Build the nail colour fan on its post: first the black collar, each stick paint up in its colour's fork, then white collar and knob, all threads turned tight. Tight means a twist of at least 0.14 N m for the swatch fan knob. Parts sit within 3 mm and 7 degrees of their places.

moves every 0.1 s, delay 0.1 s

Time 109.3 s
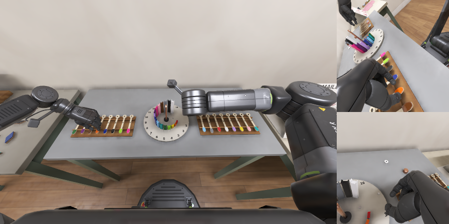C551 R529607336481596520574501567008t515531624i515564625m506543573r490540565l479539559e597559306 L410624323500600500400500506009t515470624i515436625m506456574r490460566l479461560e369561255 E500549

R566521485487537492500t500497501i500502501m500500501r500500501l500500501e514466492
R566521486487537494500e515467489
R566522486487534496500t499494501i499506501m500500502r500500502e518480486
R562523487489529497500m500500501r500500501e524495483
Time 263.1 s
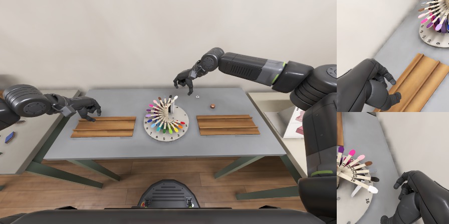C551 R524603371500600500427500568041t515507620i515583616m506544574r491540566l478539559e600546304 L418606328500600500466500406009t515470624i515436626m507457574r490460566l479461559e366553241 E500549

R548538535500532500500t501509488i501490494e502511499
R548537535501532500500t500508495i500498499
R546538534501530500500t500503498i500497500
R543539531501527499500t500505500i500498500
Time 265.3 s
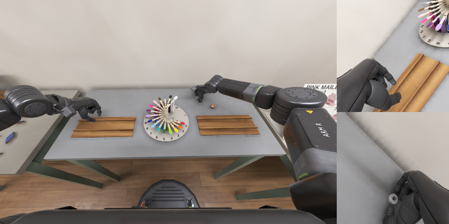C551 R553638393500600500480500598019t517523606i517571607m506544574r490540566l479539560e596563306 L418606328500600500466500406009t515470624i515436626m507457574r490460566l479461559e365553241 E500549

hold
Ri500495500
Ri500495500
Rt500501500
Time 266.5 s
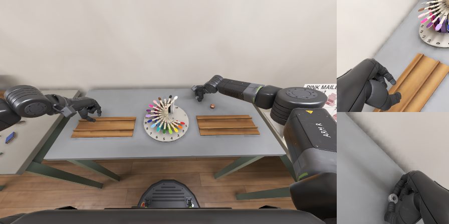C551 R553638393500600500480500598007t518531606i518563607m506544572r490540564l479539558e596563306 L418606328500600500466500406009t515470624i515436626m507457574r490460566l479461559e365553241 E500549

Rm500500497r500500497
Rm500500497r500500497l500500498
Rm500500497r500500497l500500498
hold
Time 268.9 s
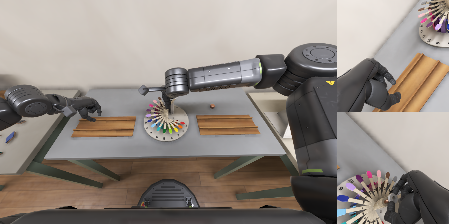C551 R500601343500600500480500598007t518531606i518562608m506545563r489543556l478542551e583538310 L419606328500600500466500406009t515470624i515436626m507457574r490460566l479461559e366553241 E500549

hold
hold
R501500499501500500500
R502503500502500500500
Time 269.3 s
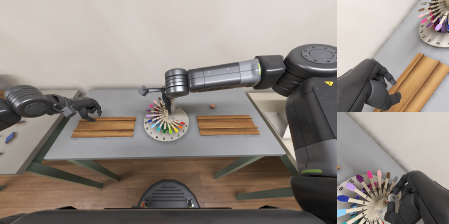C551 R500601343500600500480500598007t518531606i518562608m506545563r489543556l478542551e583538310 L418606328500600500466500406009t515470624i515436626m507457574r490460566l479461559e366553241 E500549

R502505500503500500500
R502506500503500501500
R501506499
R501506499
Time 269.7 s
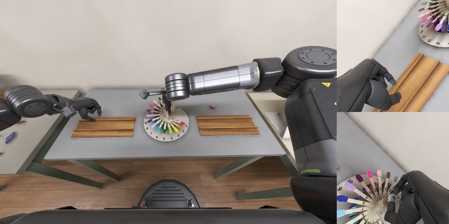C551 R500603344499600503480496598007t518531606i518562608m506545563r489543556l478542551e583539311 L418606328500600500466500406009t515470624i515436626m507457574r490460566l479461559e366553241 E500549

R501505499
R501505499
R501505500
R501506499
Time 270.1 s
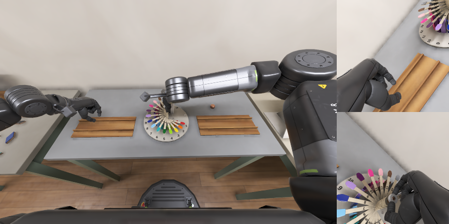C551 R500606343499600504480496598007t518531606i518562608m506545563r489543556l478542551e583541311 L418606328500600500466500406009t515470624i515436626m507457574r490460566l479461559e366553241 E500549

R501506499
R501506499
R501504500
R501502500
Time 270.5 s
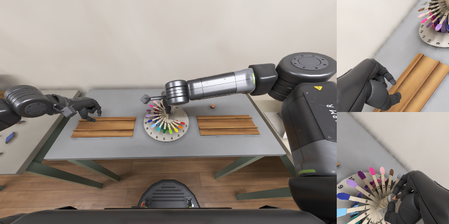C551 R500608343499600504480496598007t518531606i518562608m506545563r489543556l478542551e583543311 L418606328500600500466500406009t515470624i515436626m507457574r490460566l479461559e366553241 E500549

hold
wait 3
R502500500
hold
hold
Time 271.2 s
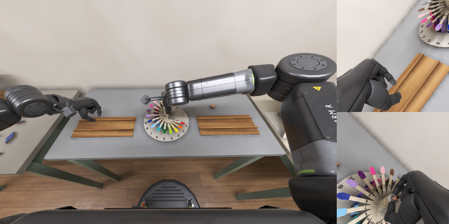C551 R500609344499600504480496598007t518531606i518562608m506545563r489543556l478542551e583543311 L418606328500600500466500406009t515470624i515436626m507457574r490460566l479461559e366553241 E500549

hold
Rt500502499i501496498
Rt500501500i500499500
Rt500499500i500501500
Rt500498500i500502500
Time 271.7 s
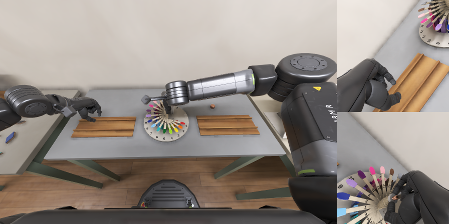C551 R500609344499600504480496598008t518531606i518562608m506545563r489543556l478542551e583543311 L418606328500600500466500406009t515470624i515436626m507457574r490460566l479461559e366553241 E500549

Rt500497500i500503500
Rt499497500
Rt499495500i499504500
Rt499497500m500499503r500498502l500499502
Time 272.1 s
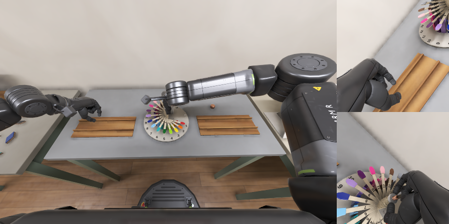C551 R500609344499600504480496598012t518528606i518565608m506545563r489543556l478542551e583543311 L418606328500600500466500406009t515470624i515436626m507457574r490460566l479461559e366553241 E500549

Rm500499507r500499504l501498503
Rm500498507r500498507l501497504
Rm500499507l501499505
Rm500500505r500500504
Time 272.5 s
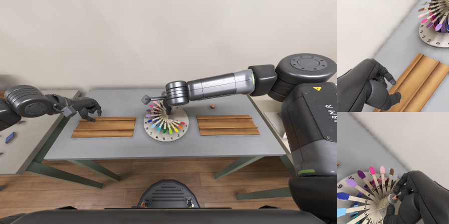C551 R500609344499600504480496598016t517525606i517568608m506543568r490541560l478540554e583543311 L418606328500600500466500406009t515470624i515436626m507457574r490460566l479461559e366553241 E500549

R501497500499500499500m500501504r500500502l500501503
R501493500497500499500r500500502l500500502e496493500
R500485500497500499500e498487499
R501476500498500500500r500500502e499484497
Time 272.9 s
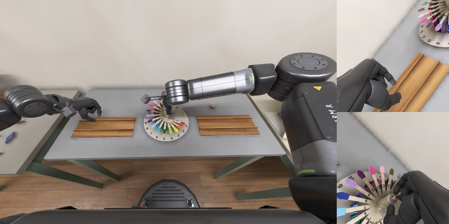C551 R500608344500600502480498598016t517525606i517568608m506543574r490541564l478540558e583542311 L418606328500600500466500406009t515470624i515436626m507457574r490460566l479461559e366553241 E500549

R501469499r500499501l501500501e502482496
R501466499
R501472499
R501483499
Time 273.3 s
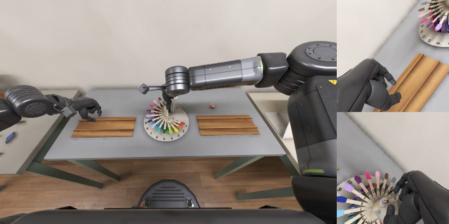C551 R500598344500600500480500598016t517525606i517568608m506544574r490540566l479539559e583536310 L418606328500600500466500406009t515470624i515436626m507457574r490460566l479461559e366553241 E500549

hold
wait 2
Rt501500501i500501501
Rt501496508i498507510
Rt502483516i498521516
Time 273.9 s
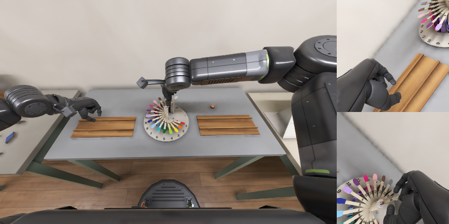C551 R500594344500600500480500598016t517525606i517568608m506544574r490540566l479539560e584534309 L418606328500600500466500406009t515470624i515436626m507457574r490460566l479461559e366553241 E500549

Rt499470516i499528514
Rt500470510i500528506
Rt498479501
Rt498491499i500508499
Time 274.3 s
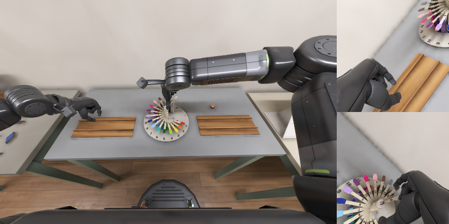C551 R500594344500600500480500598058t517498625i515598625m506544574r490540566l479539560e584534309 L418606328500600500466500406009t515470624i515436626m507457574r490460566l479461559e366553241 E500549

Rt498496499
hold
R505500501t499509501i500495502
R512502504t499512501i500490501
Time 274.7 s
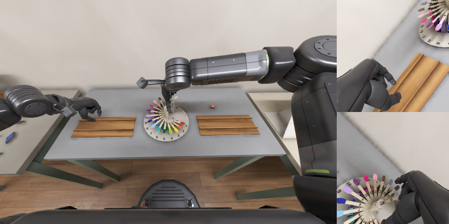C551 R500594344500600500480500598072t516488623i515606624m506544574r490540566l479539560e584534309 L418606328500600500466500406009t515470624i515436626m507457574r490460566l479461559e366553241 E500549

R526506509500499500500t500514501i500488501
R543511515500496500500i500488500e538508486
R557515520500492500500i500488500
R564517523500489500500i500487500
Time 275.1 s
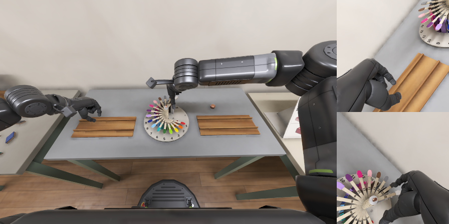C551 R509596347500600500478500598051t515502626i515592625m506544574r490540566l479539560e592536307 L419606328500600500466500406009t515470624i515436626m507457574r490460566l479461559e366553241 E500549

R566517524500486500500t500501498i500487500
R566517524500485500500t500507499i500495500e545515469
R565517524500485500500t500511500i500495500e538513470
R565517524500485500500t500511500i500497500e530512473
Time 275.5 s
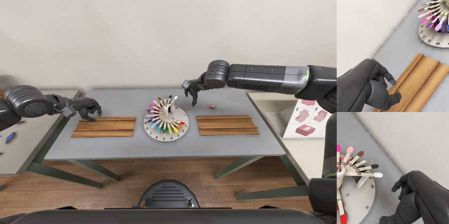C551 R533603356500600500462500593040t515506624i515578625m506544574r490540566l479539560e611543296 L418606328500600500466500406009t515470624i515436626m507457574r490460566l479461559e365553241 E500549

R565517524500485500500t499500500i500498500 Le500500501
R566516524501485500500t500503500i501493500m500500499r500500499l500500499
R561524522500485500500t500502500i500499500m500500501r500500501l500499500
R551528519501487500500t500505500l500499500
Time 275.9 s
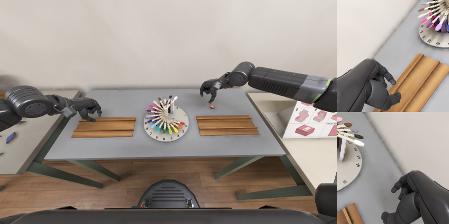C551 R561611367500600499443501582030t515514624i516573625m506544574r490540565l479539559e622550286 L418606328500600500466500406009t515470624i515436626m507457574r490460566l479461559e365553241 E500549

R536534513501490500500t500501500i499502500m500500501r500500501l500500501e499520502
R518531506t500504499i500496499m500500499r500500499l500501499
R505522501t500502500i500501500m500500499r500500499l500501500
Rt500502500i500501500
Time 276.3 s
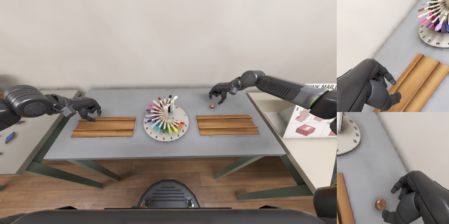C551 R573622372499600500434500575027t515517624i515573625m506544575r490540566l478539560e621556286 L418606328500600500466500406009t515470624i515436626m507457574r490460566l479461559e365553241 E500549

R500502499
hold
hold
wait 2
R499499499
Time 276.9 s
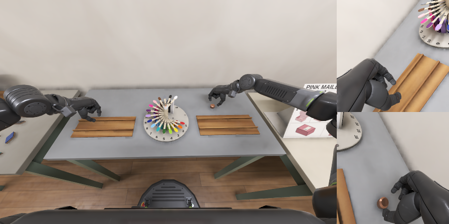C551 R573625372500600500434500575025t515519624i515574625m506544574r490540566l478539560e621557286 L418606328500600500466500406009t515470624i515436626m507457574r490460566l479461559e365553241 E500549

hold
hold
hold
R500506499
R500513498
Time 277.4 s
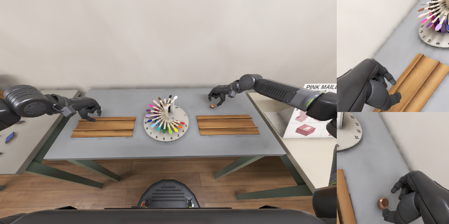C551 R573625372500600500434500575025t515519624i515574625m506544574r490540566l478539560e621557286 L418606328500600500466500406009t515470624i515436626m507457574r490460566l479461559e365553241 E500549

R500518498
R500516499
R500512499
R501507499
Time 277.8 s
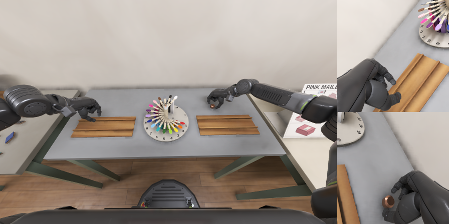C551 R572632371500600500434500575025t515519624i515574625m506544574r490540566l478539560e620560287 L418606328500600500466500406009t515470624i515436626m507457574r490460566l479461559e365553241 E500549

hold
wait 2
Rt500503500i500498500
Rt500505500i500496500
Ri500496500
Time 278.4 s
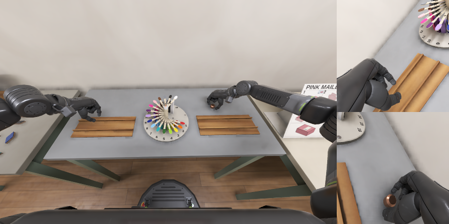C551 R572633371500600500434500575022t515521624i515573625m506544574r490540566l478539560e620561287 L418606328500600500466500406009t515470624i515436626m507457574r490460566l479461559e365553241 E500549

Rt500504500i500496500
Rt500504500i500496500
Rt500504500i500496500
Rt500504500i500496500
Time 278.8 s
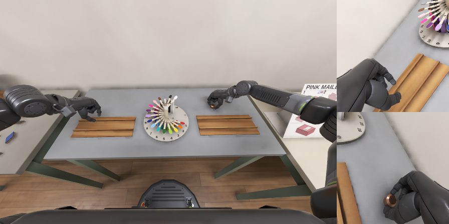C551 R572633371500600500434500575016t515525624i515569625m506543574r490540566l478539560e620561287 L418606328500600500466500406009t515470624i515436626m507457574r490460566l479461559e365553241 E500549

Rt500504500i500496500
Rt500501500i500499500
Rt500504499i500496499l501500499
Rt500509498i501491498m500500497r500500497l501500498
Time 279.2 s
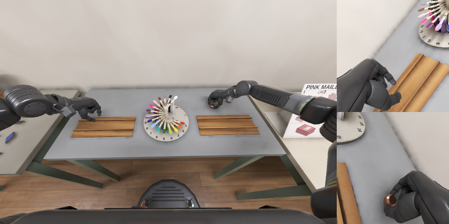C551 R572633371500600500434500575013t515527625i515567626m506543574r490540566l478539560e620561287 L418606328500600500466500406009t515470624i515436626m507457574r490460566l479461559e365553241 E500549

Rt501511497i502489497l501500497
Ri501490497m500500497r500500497
Rt501512497i501489497m500500497r500500497l501500498
Rm500500497r500500497l501501498
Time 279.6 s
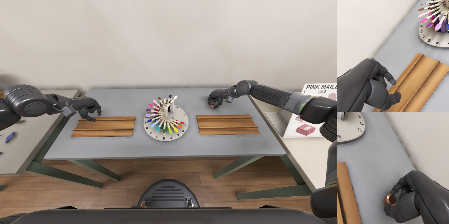C551 R573633371500600500434500575011t515528624i516565625m507544571r490540563l479540557e620561287 L418606328500600500466500406009t515470624i515436626m507457574r490460566l479461559e365553241 E500549

Rm500500497l500500498
R500499500t502512497m500500497r500501497l500500498
hold
R500494500m500500497r500501497l500501498
R500484499
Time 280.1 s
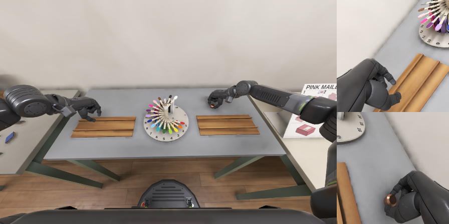C551 R572633371500600500434500575011t515528624i515565625m507544566r490540559l479540554e620561287 L418606328500600500466500406009t515470624i515436626m507457574r490460566l479461559e365553241 E500549

R498467499500496500500e503485497
R496448498500489500500m500501498r500501499l500501498e502480499
R488436495500480500500e499478502
R478435491500472500500
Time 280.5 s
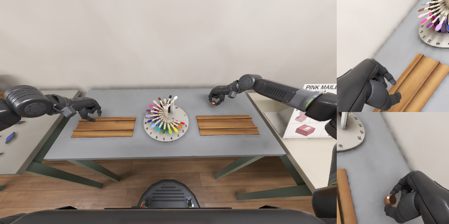C551 R571619371500600500428500569011t515528624i515565625m507544564r490541557l478541552e621555286 L418606328500600500466500406009t515470624i515436626m507457574r490460566l479461559e365553241 E500549

R464442486500467500500r500501499
R453453482499465500500
R444466478499465500500
R438477476499464500500e471492526
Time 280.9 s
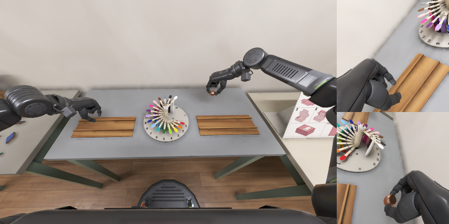C551 R560600366500600501408500538011t515528624i515565625m507545563r490542556l478542551e617551291 L418606328500600500466500406009t515470624i515436626m507457574r490460566l479461559e365553241 E500549

R435487475500464500500e466495528
R434494475500465500500e462498528
R435497475500466500500e457501528
R436500475499466500500e451502528
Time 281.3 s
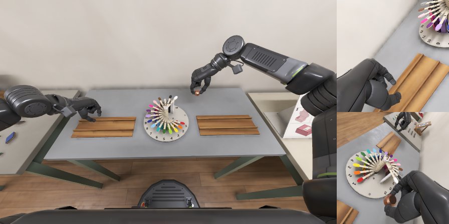C551 R532594356500600501401500486011t515528624i515565625m507545563r490542556l478542551e601549304 L418606328500600500466500406009t515470624i515436626m507457574r490460566l479461559e365553241 E500549

R435499474499467501500e447502526
R435500474499472501500e445502523
R445500478500480501500e454501516
R462503484
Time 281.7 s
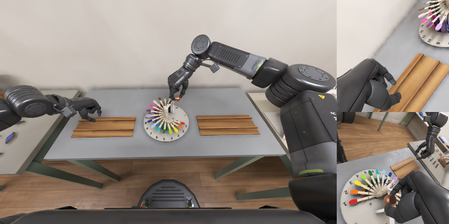C551 R510594347500600499413500450011t515528624i515565625m507545563r490542556l478542551e585549311 L418606328500600500466500406009t515470624i515436626m507457574r490460566l479461559e366553241 E500549

R481505491501497500500
R493505496
R500504498
hold
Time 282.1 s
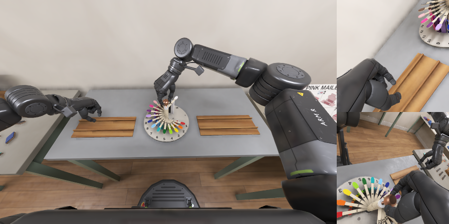C551 R499596343500600500419500442011t515528624i515565625m507545563r490542556l478542551e577550313 L419606328500600500466500406009t515470624i515436626m507457574r490460566l479461559e366553241 E500549

R501500499
hold
hold
hold
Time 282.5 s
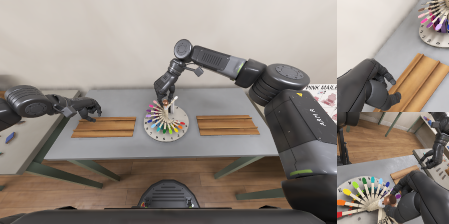C551 R499596343500600500418500442011t515528624i515565625m507545563r490542556l478542551e577551313 L418606328500600500466500406009t515470624i515436626m507457574r490460566l479461559e366553241 E500549

hold
R502499499
hold
hold
R502498499
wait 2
R501499498
R502501498499500501500
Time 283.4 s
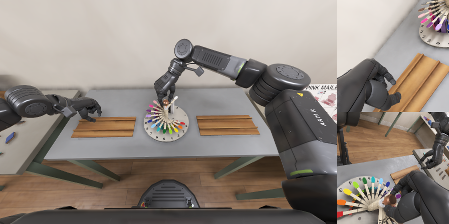C551 R499596343500600500418500442011t515528624i515565625m507545563r490542556l478542551e578551313 L418606328500600500466500406009t515470624i515436626m507457574r490460566l479461559e366553241 E500549

R502504498
R503506499
R502505499
R501505499
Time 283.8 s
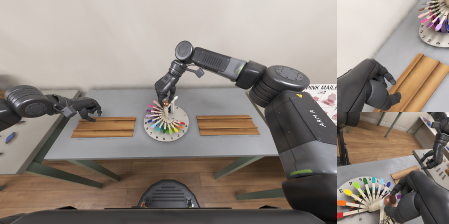C551 R500598343499600499418499442011t515528624i515565625m507545563r490542556l478542551e578552313 L418606328500600500466500406009t515470624i515436626m507457574r490460566l479461559e366553241 E500549

R500505499
R501505499
hold
hold
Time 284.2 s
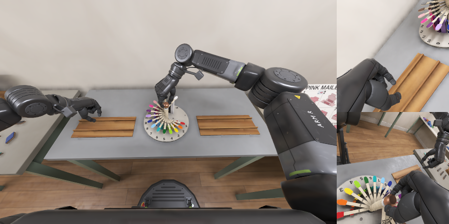C551 R500600343499600499418499442011t515529624i515565625m507545563r490542556l478542551e578553313 L418606328500600500466500406009t515470624i515436626m507457574r490460566l479461559e366553241 E500549

hold
R501499499500508500500t502509498i501490498r499501500
R501499499500523500500t502505499i501494499
R502500499500535500500t502504499i501495499m500500502r500500501l501500501
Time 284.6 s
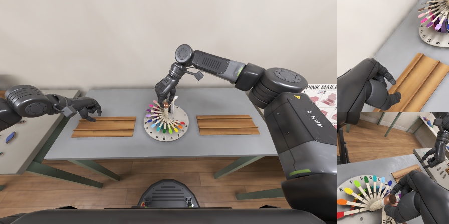C551 R500600343499600499417499444011t515529624i515566625m507545563r490542556l478542551e579553313 L419606328500600500466500406009t515470624i515436626m507457574r490460566l479461559e366553241 E500549

R502500499500540500500r500499502l501499502
R501500499499541500500t502506499i501493498m500500503
R501500500500541500500t502506499i501492498m500500501r500500501
R501499500500533500500t502508499i501491498m500500499r500501499
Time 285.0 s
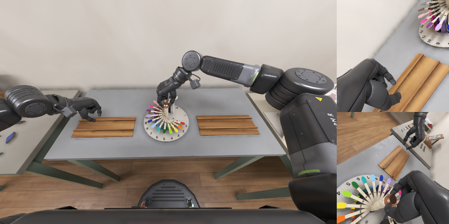C551 R500601343500600499400500490011t515529624i515566625m507545565r490542558l479541552e590551309 L418606328500600500466500406009t515470624i515436626m507457574r490460566l479461559e366553241 E500549

R501499499500518500500t501509498i501490498l500501499
Rt501510497i501489497m500500498r500501498
Rt501506498i501492498
Rt501504499i500495499m500500501r500499500
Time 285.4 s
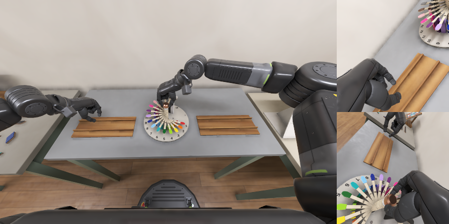C551 R500600343499600499402500520011t515529624i515566625m507545564r490543557l478541552e594546307 L418606328500600500466500406009t515470624i515436626m507457574r490460566l479461559e366553241 E500549

Rt501503499i500496499r500499501l500500501
Rt500501500i500499500m500500501r500500501
Rt500501500i501500500m500500499r500501500l501500500
Rt500499500i500501500r500501499l500500499
Rt500498500i500502500
Rt500497500i500502500
Rt500494500i500505500m500500502r500499501l500500501
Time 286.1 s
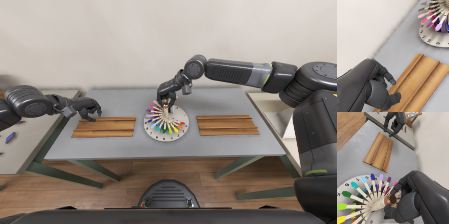C551 R500601343499600499402500520014t515527624i515568626m507544563r490543557l478542551e594546307 L418606328500600500466500406009t515470624i515436626m507457574r490460566l479461559e366553241 E500549

R501499499t500491500i500508500m500499506r500498503
Rt500492500m500500506r500499503l501498505
Rm499500506r500499507l501499503
Rm499500505r500499505l501497504
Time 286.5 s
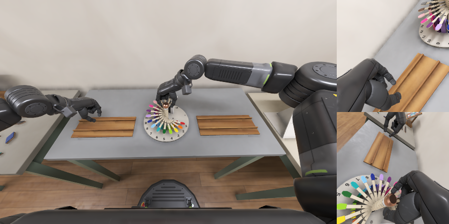C551 R500601343500600499402500520025t515519624i515575626m507544568r490541559l478541553e594546307 L418606328500600500466500406009t515470624i515436626m507457574r490460566l479461559e366553241 E500549

Rr500499505l501498503
Rm500500503
Rr500500502l500500502
hold
